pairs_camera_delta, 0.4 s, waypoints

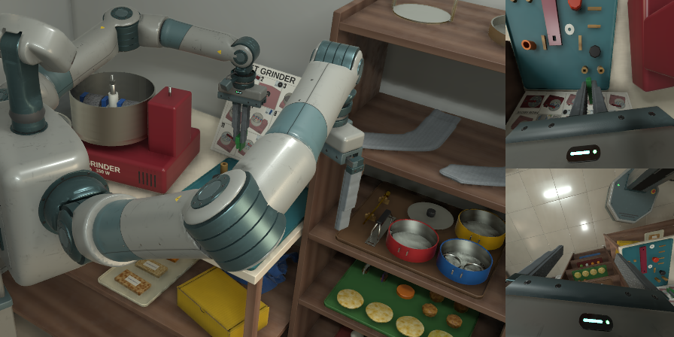R 111 59 1099, -7 84 53, -60 -47 65, 128. L -37 -90 1782, -6 85 53, -92 -25 31, 11. Base. Camera 1012, 7 -84 -53

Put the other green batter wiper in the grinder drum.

R: position x=-1 y=-1 z=+0 rotation rx=+0.0 ry=+0.0 rz=-0.1 | L: position x=-90 y=-125 z=-68 rotation rx=-0.1 ry=-1.5 rz=-0.5 grip=-11
